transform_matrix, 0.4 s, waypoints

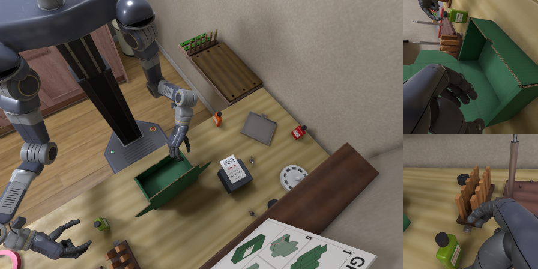R 511 -332 111, -2 71 -70, 100 3 0, 76, tips 15 1 124, 23 92 125, 6 92 125, -10 40 66, -21 39 59. L 470 141 142, 61 9 -79, -8 100 6, 30, tips 15 -24 124, 21 -69 125, 4 -70 126, -12 -70 122, -27 -72 109. Base. Camera 715 -14 953, -30 30 -90, 58 81 7
right matrix: -0.018 1.000 -0.020 0.511 0.704 0.027 0.709 -0.332 0.710 -0.001 -0.704 0.111; gripper: 0.076; thumb: 0.015 0.001 0.124; index: 0.023 0.092 0.125; middle: 0.006 0.092 0.125; ring: -0.010 0.040 0.066; little: -0.021 0.039 0.059
left matrix: -0.787 -0.076 0.612 0.470 -0.025 0.996 0.091 0.141 -0.616 0.056 -0.786 0.142; gripper: 0.030; thumb: 0.015 -0.024 0.124; index: 0.021 -0.069 0.125; middle: 0.004 -0.070 0.126; ring: -0.012 -0.070 0.122; little: -0.027 -0.072 0.109
base: 0.000 0.000 0.000

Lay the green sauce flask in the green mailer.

right matrix: -0.071 0.995 -0.069 0.510 0.701 0.100 0.706 -0.281 0.710 0.002 -0.705 0.058; middle: 0.006 0.093 0.125
left matrix: -0.787 -0.076 0.612 0.470 -0.026 0.996 0.090 0.141 -0.616 0.055 -0.786 0.142; little: -0.028 -0.072 0.109
